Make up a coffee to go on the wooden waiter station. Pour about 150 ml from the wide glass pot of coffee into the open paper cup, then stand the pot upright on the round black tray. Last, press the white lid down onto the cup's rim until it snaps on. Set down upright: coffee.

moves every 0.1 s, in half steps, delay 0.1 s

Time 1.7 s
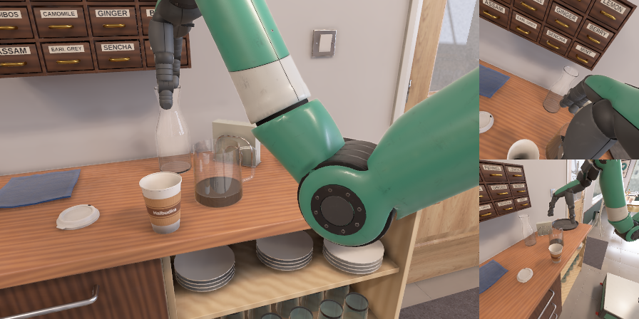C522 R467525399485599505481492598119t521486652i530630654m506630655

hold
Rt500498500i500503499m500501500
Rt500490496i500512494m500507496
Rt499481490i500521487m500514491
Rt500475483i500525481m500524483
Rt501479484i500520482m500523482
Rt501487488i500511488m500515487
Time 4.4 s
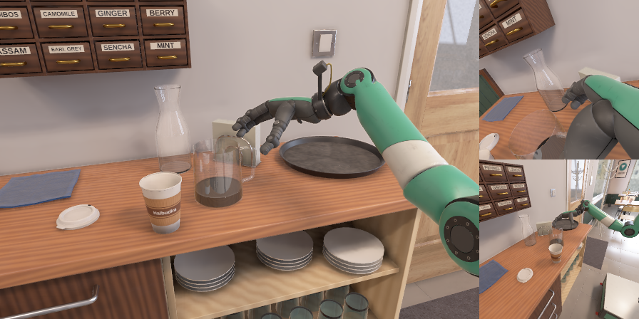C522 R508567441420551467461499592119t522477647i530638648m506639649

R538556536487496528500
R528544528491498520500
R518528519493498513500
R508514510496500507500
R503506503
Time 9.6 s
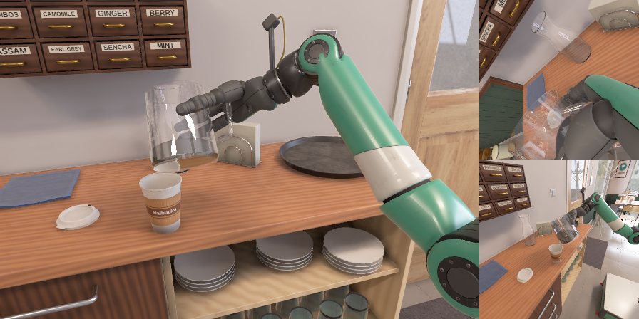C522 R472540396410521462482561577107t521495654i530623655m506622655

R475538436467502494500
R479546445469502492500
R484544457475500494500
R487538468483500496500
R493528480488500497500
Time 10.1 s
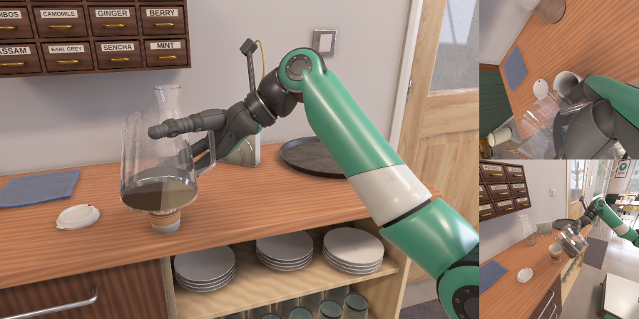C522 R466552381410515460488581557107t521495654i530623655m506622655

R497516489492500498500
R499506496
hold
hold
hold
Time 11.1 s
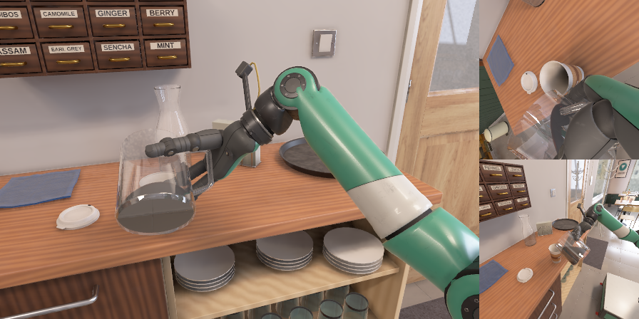C522 R465559380410513458490587548107t522495654i530623655m506622655

R500500506484500496500
R499494506486500497500
R499492504488500497500
R499494504488500497500
R499494504490500498500
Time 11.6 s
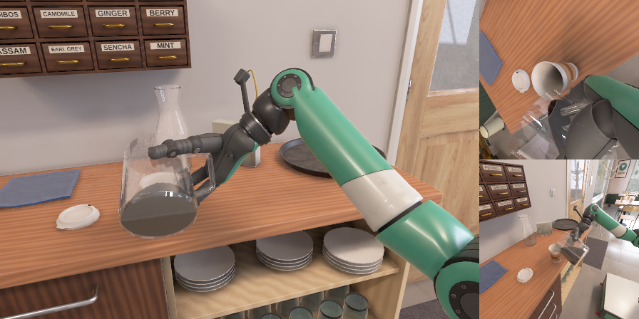C522 R465560381410510457493593537107t518496654i530623655m506623655

R500494502492500500500
R500494502492500500500
R500496502492500498500
R500496502492500498500
R500496502494500499500
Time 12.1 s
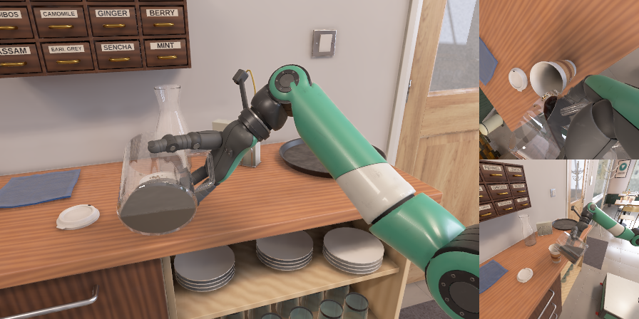C522 R465559382410508456494595530107t518496654i530623655m506623655

R500496502494500499500
R500496502494500499500
R501496502494500499500
R501496502
R500496502494500499500
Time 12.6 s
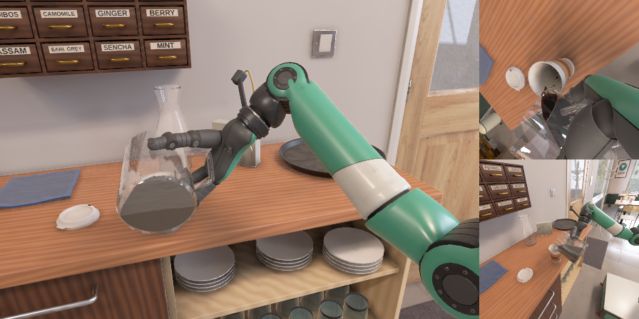C522 R465558382410507456495596526107t518496654i530623655m506623655

R500496502494500499500
R500496502494500500500
R500496502494500500500
R500496502494500499500
R500496502494500499500
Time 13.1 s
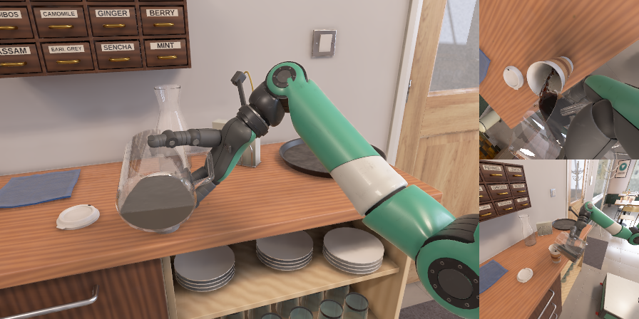C522 R465558383410505456495598521107t518496654i530623655m506623655

R500496502
R501496502494500499500
R501496502494500499500
R500496502494500499500
R500496502494500499500
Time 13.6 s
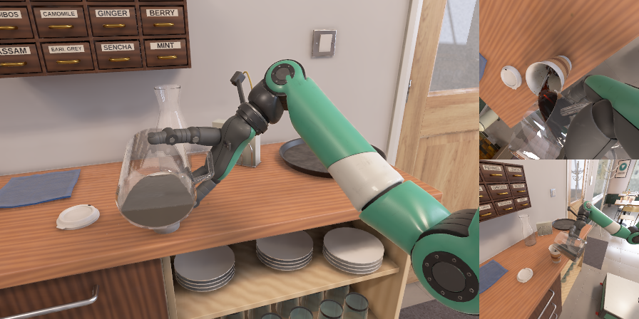C522 R465557384411504456497599517107t518496654i530623655m506623655

R500496502494500499500
R500496502
R500494502496500499500
R500494502494500500500
R500496502494500500500
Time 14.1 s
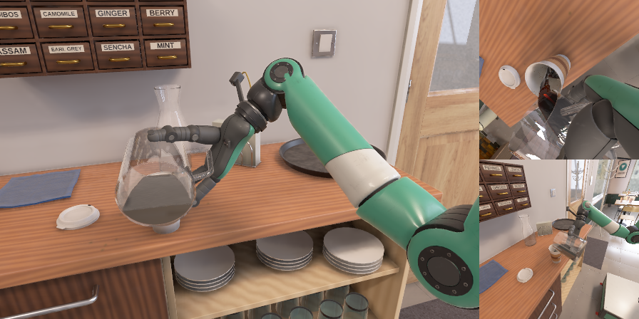C522 R465556384411503455497599512107t519496654i530623655m506623655

R500498502496500499500
hold
hold
hold
hold
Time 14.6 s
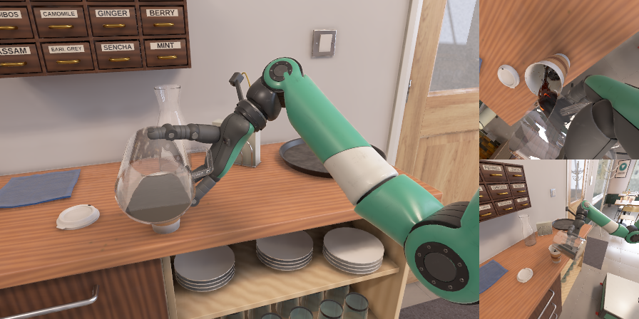C522 R465556385411503455498599511107t519496654i530623655m506623655

hold
hold
hold
hold
hold
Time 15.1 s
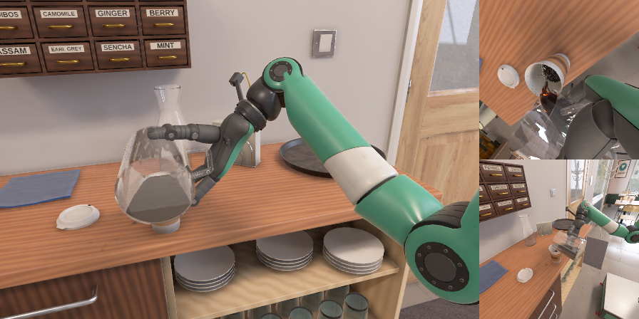C522 R465556385411503455498599511107t519496654i530623655m506623655

hold
hold
hold
R500498498502500500500
R501500496506500501500
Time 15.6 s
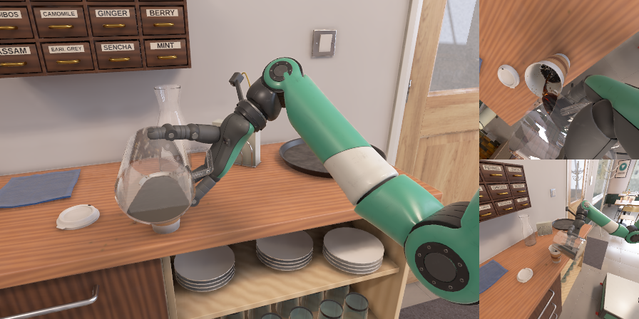C522 R465556385411503455498599511107t519496654i530623655m506623655

R502504492514500503500
R502506490519500505500
R503504488528500505500
R503500486532500506500
R503492486533500508500
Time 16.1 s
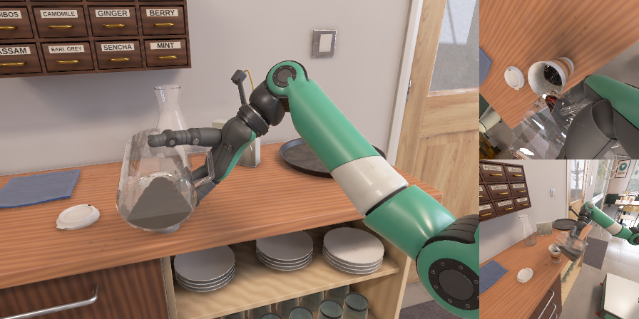C522 R465558382410508456494595530107t519496654i530623655m506623655

R505484489535500509500
R511476497535502507500
R517470506533504506500
R524466518533504508500
R530466526533506506500
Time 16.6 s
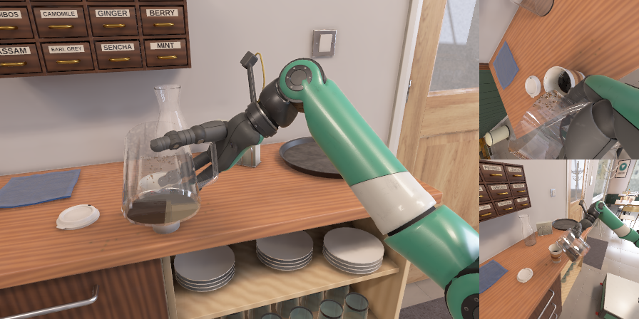C522 R468553382409516462489579560107t519496654i530623655m505623655

R537468534533508506500
R542474539533508506500
R548482547533510506500
R553486553532510504500
R560494556532512504500
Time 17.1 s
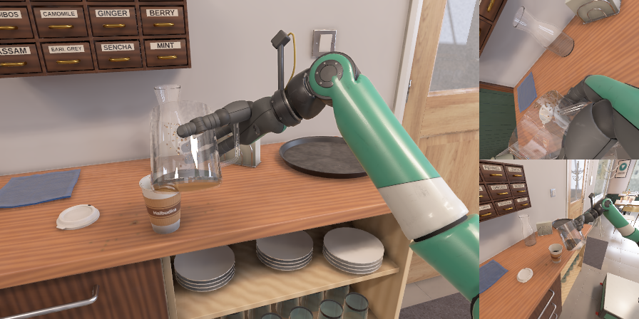C522 R481546395405523477492552585107t518495654i530623655m505623655

R563500561532514504500
R566506564532516502500
R568508567532516502500
R569510569529516501500
R571512571525516498500
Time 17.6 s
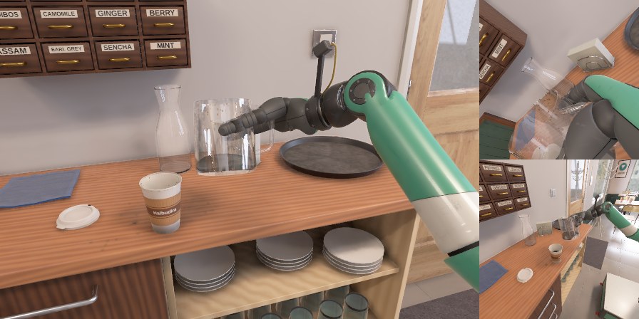C522 R498547412403525495502526597107t518495654i530623655m505623655

R573512572523516498500
R573512572519516499500
R571512571515514500500
R571512571513514499500
R571512571511516499500
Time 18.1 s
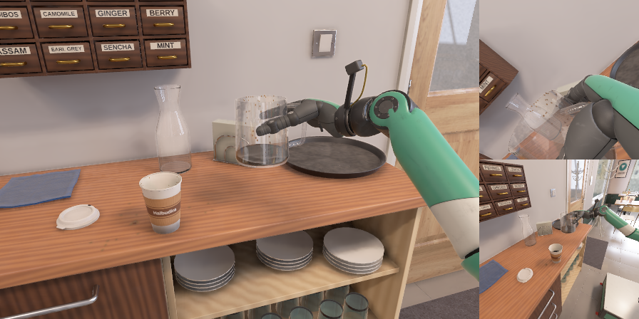C522 R518551433404526513515507599107t518495654i530623655m505623655

R571512571509516498500
R569512571505514497500
R569512571502514499500
R571512571502514500500
R573514572502514499500
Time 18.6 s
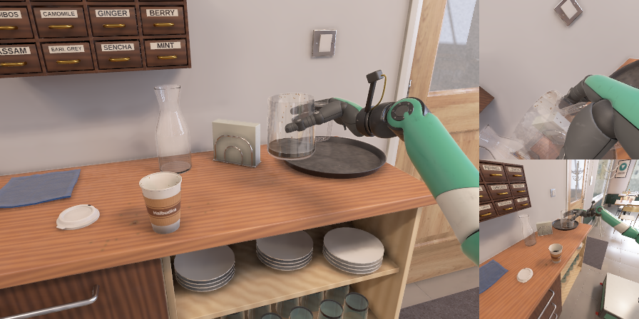C522 R537555453407526527528501596107t518495654i530623655m505622655

R570514573500514498500
R568514573500514500500
R571512571500514500500
R571514571500514500500
R565524568500514500500
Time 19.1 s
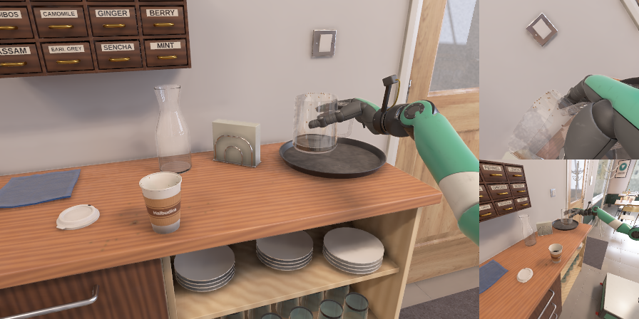C522 R559560476411526539540500592107t518495654i529623655m505622655

R560540563500514500500
R547556549
R533566533499506498500
R516560518
R508544510
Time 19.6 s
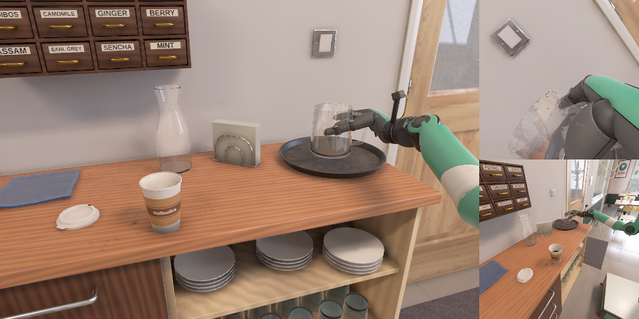C522 R571573488414526544546500589107t518495654i529623655m505622655

R505528505500502500500
R502518500
hold
hold
R500498500t499528502i500481502
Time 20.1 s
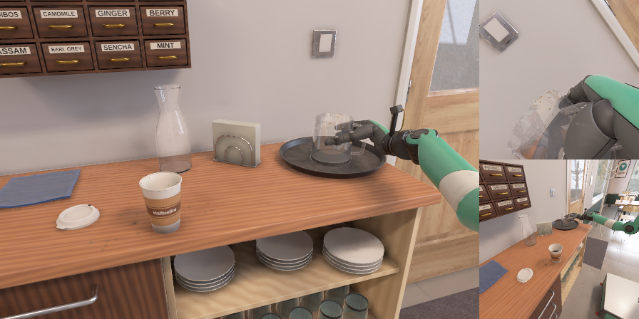C522 R572578489415526545547500588107t521495654i530623655m506622655

hold
hold
hold
R500498500500500500500
hold
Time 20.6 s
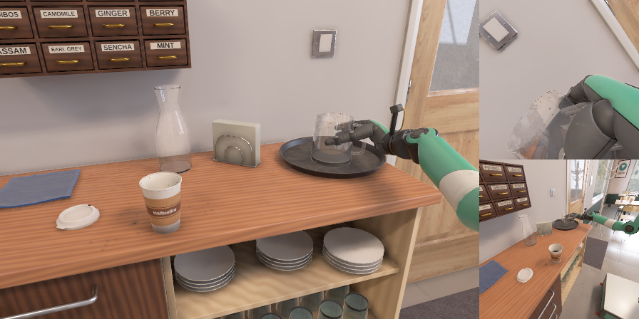C522 R572578489415526545547501588106t520495654i530622655m506622655

hold
hold
Rt500527502i500484502
R500500500t500513502i500492502m500496500
Rt500499500i500500501m500500501
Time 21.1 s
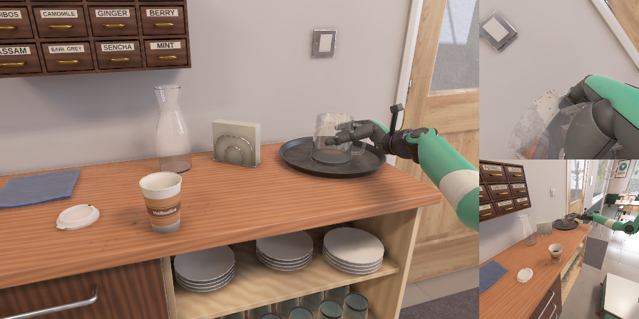C522 R572578489415526545547501588106t519495654i530622655m506622655

Ri500501500m500501500
Rt500499500i500501500m500501500
Rt500499500m500502499
Rt500498500i500502500m500504500
Rt501492497i500508497m500509498
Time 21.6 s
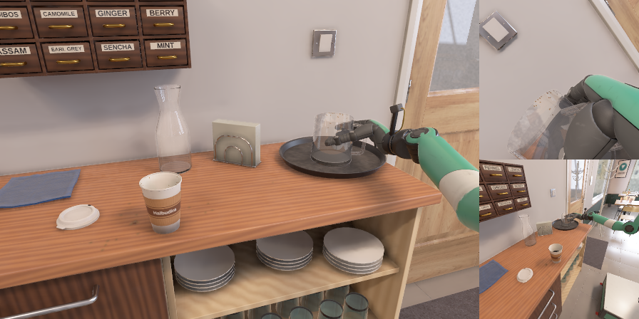C522 R572578489415526545547501588114t520491653i530626654m506625654

Rt502491497i500508497
hold
Rt501497499i500502500
Ri500499500
hold
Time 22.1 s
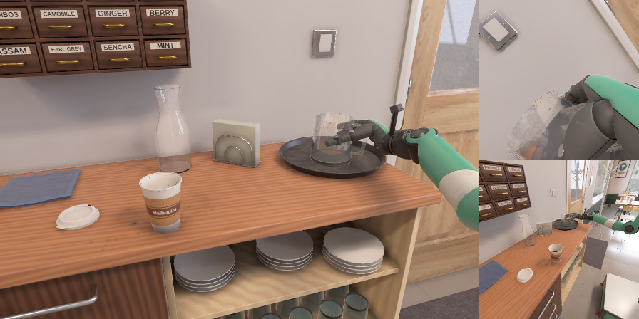C522 R572578489415526545547501588119t521482650i530634652m506633653

Rt500501500
hold
hold
hold
R505492495500500498500
